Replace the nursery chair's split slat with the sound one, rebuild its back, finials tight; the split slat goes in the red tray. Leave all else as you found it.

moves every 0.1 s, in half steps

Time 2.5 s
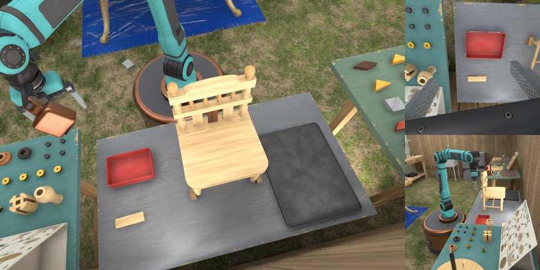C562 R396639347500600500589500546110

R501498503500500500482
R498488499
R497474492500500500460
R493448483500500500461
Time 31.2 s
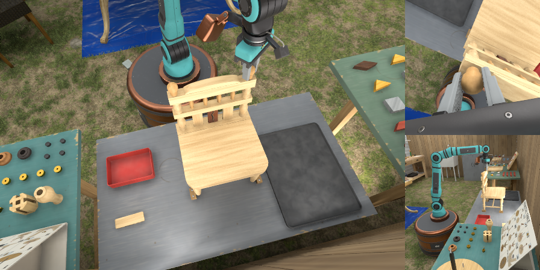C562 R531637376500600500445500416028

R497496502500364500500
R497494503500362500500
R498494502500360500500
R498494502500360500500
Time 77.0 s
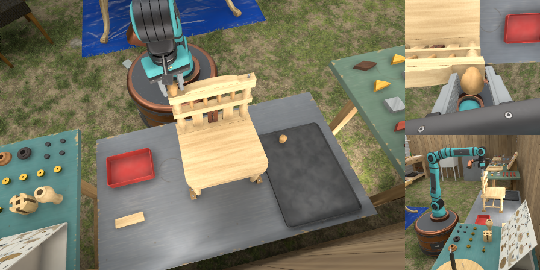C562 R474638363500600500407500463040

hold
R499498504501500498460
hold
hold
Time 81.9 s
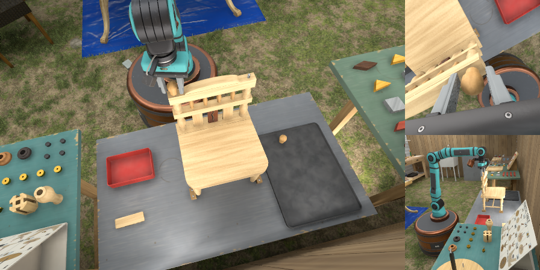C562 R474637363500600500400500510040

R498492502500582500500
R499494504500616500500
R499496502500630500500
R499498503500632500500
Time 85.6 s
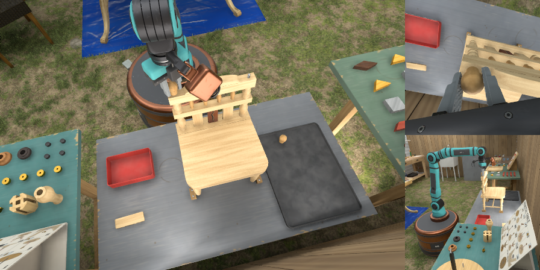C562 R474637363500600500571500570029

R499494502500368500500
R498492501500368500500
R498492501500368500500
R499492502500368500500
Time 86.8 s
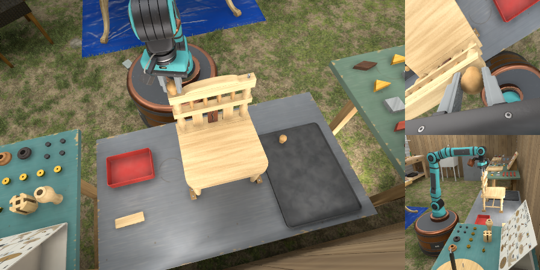C562 R475637363500600500401500511029

hold
hold
hold
R498490502500500500507
R498484502
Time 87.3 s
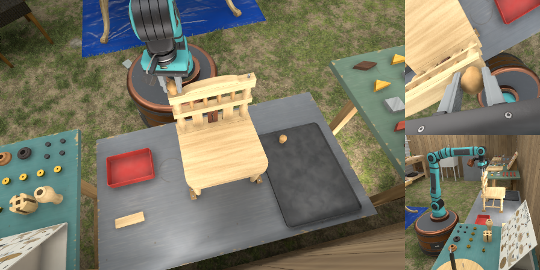C562 R475636363500600500400500508029

R498472502
R502466504
R523460508500504500500
R551462512500510500500
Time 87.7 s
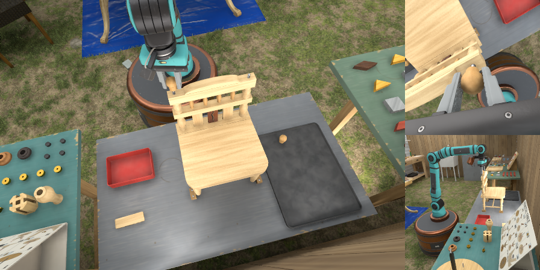C562 R475632363500600501400500509029

R588468519498516500500
R613480523500518500500
R629488528500520498500
R634494527500520498500
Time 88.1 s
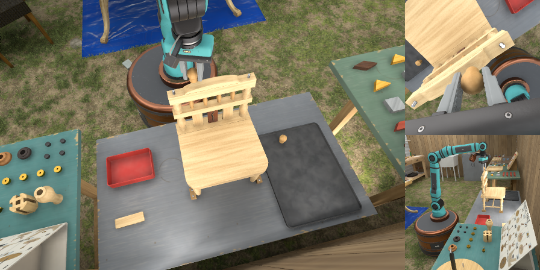C562 R493628366499600500402499519029

R633496528500522498500
R633498528500522498500
R633500527499524498500
R635500525499524498500
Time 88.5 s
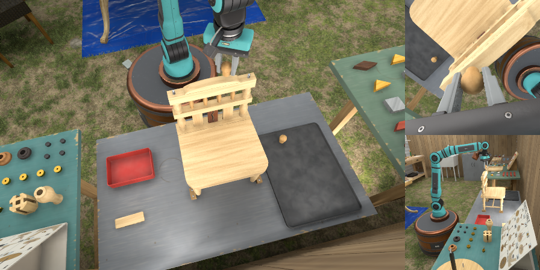C562 R516628371499600500405499532029

R636502522499524498500
R636504519501524497500
R636508514501524497500
R636508512501524497500
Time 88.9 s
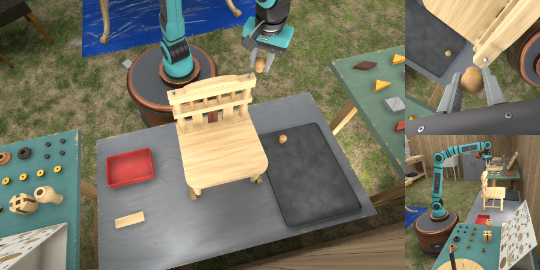C562 R539628374499600500411500546029

R636510507499524498500
R635512505499524498500
R635516502499524498500
R635518502501524497500
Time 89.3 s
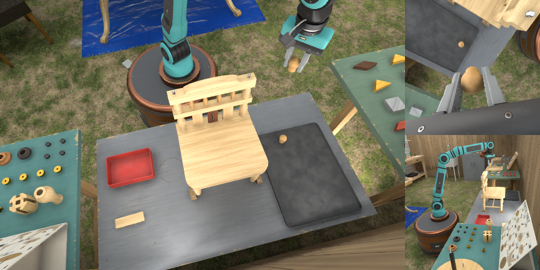C562 R563631374500600500419500558029

R632526502500526497500
R626538499502528499500
R611562499500530500500
R593586502500530500500
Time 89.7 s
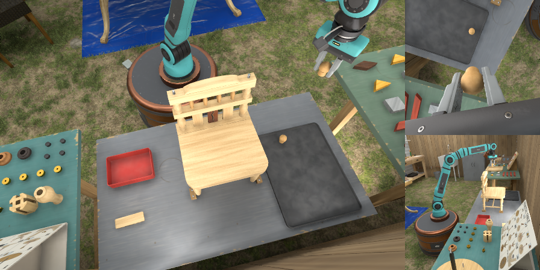C562 R585637374500600500429499571029

R565608503499528499500
R541620502499528499500
R517628501500526497500
R506632502500526497500
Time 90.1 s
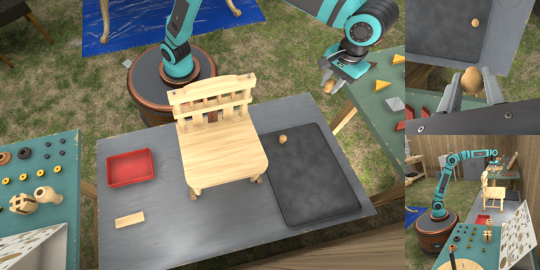C562 R595658374500600500443500582029

R500634503500524497500
R498632503498524499500
R498632503500524500500
R498632504500524500500
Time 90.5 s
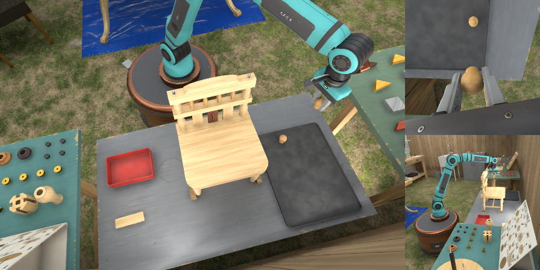C562 R595681374500600500455500589029

R499632502500524500500
R499634502500524500500
R497634501500524500500
R497632501500522500500
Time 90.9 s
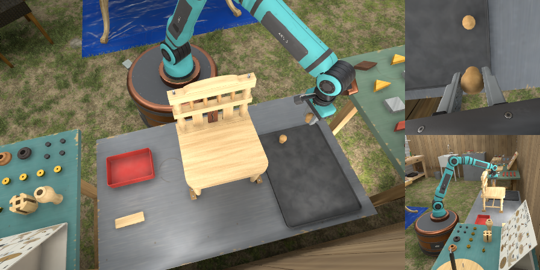C562 R595705374500600500469500595029

R497630501498518499500
R499628502498514499500
R499616504
R500600502
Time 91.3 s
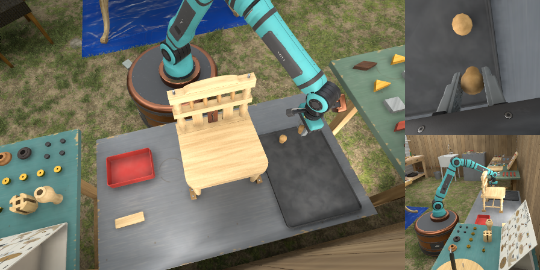C562 R595728374500600500478500598029

R498574502
R498550502
R498526502
R500508502
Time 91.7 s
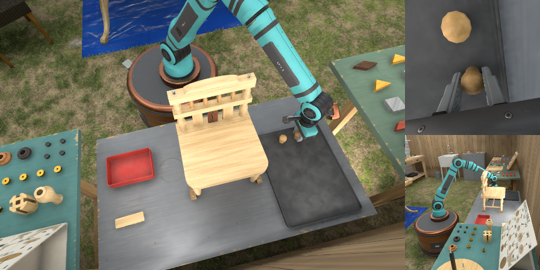C562 R595739374500600500478500598030

hold
hold
R500500502500500500516
hold
hold
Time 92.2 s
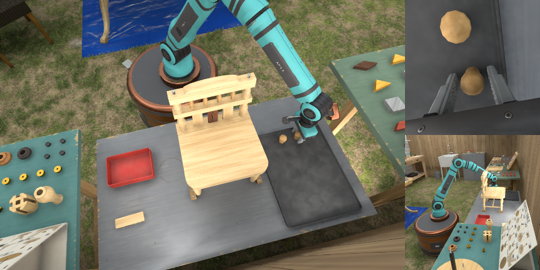C562 R595740374500600500478500598045

hold
hold
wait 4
R500494500
hold
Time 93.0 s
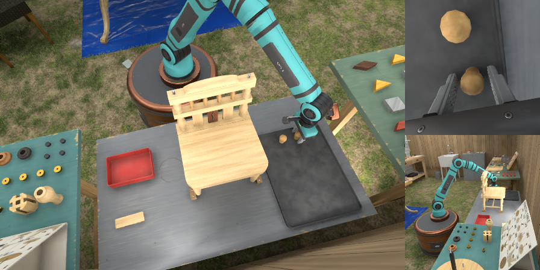C562 R595739374500600500478500598045

hold
hold
R498476502
R498450502
R500412502
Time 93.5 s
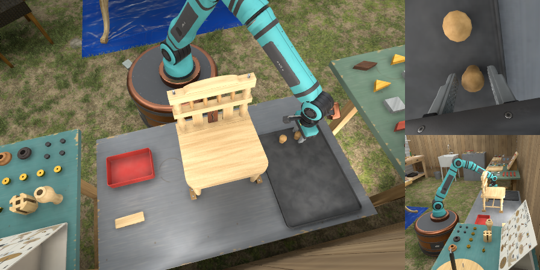C562 R595737374500600500478500598045

R500388502
R500372502
R500364502
R498364502
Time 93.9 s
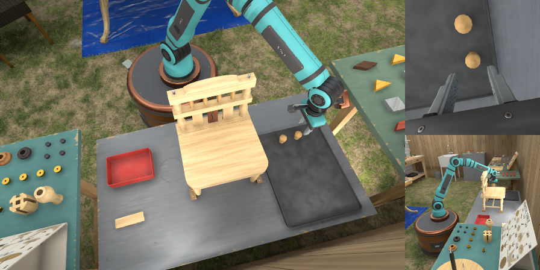C562 R595716374500600500478500598045

R500364502
R498364502
R500364502
R498364502
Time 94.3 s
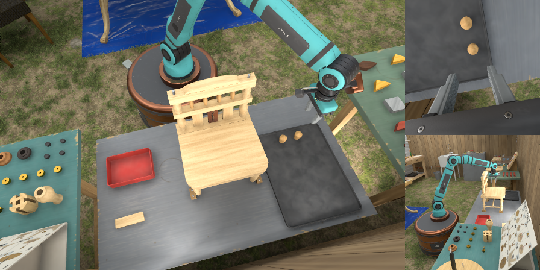C562 R595693374500600499478500598045

R500364502
R500366502
R498364502
R496364501
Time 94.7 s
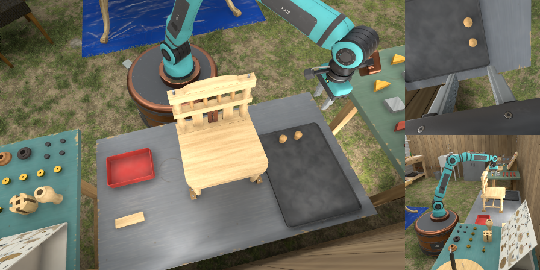C562 R595670374500600500478500598045

R489364502
R477368501
R463372502
R442380501
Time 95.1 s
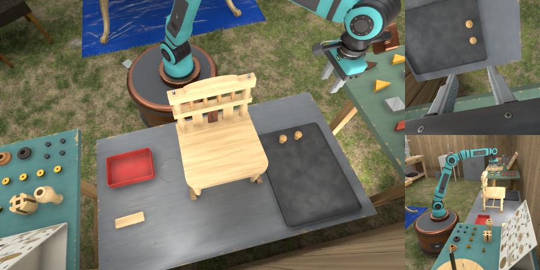C562 R592648374500600500478500598045

R426390500
R408404500
R394416499
R383434500
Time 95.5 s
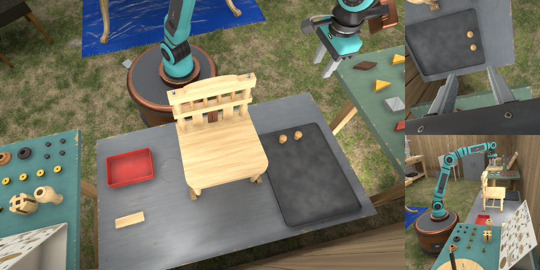C562 R578631373500600500478500598045

R375446500
R373458500
R369462497500500500500
R369468497
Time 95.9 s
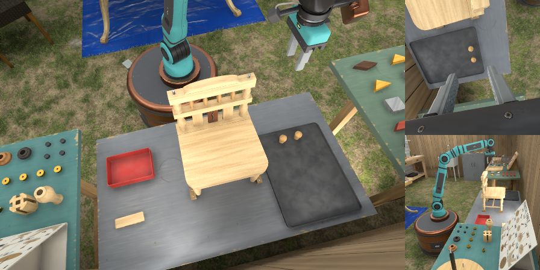C562 R556623373500600500478500598045

R367470496
R367476496
R366480496
R366486494
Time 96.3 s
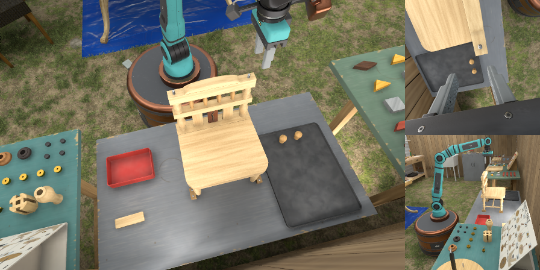C562 R534619372501600500478500598045

R366488494
R372494493
R381498493
R405502494
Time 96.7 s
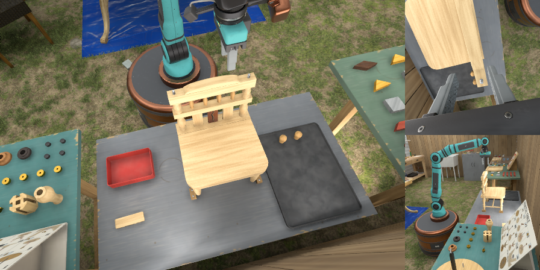C562 R511618370501600500478500598045

R431502496
R461500499
hold
hold
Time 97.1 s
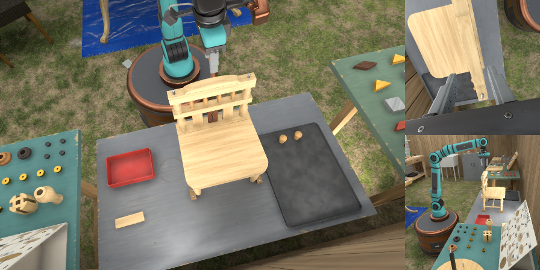C562 R503618369500600500478500598045

hold
R500514502
R498532502500498500497
R498562502
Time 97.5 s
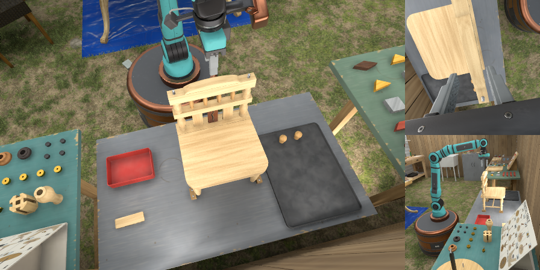C562 R503622369500600500478500597042

R497582503
R499596504500500500500
R499598504
R500586502
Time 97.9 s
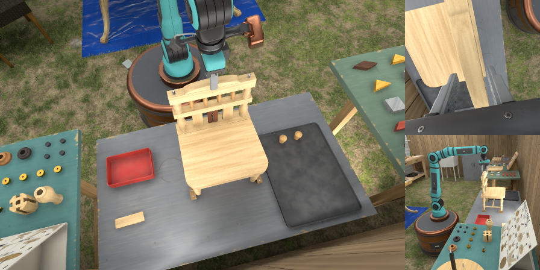C562 R503638369500600500477500597042

R498572501
R498552501
R497536503
R499518504
